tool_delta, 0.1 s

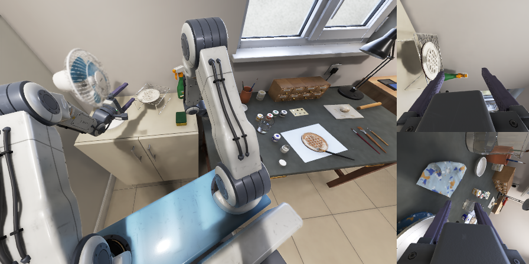R 142 538 537, 71 62 34, 48 -77 42, 49. L -359 419 592, 29 0 96, 0 -100 0, 80. Camera 1428, 0 78 62, 100 0 0

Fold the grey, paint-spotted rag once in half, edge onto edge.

R535473514480510504500 L500500499500500500500
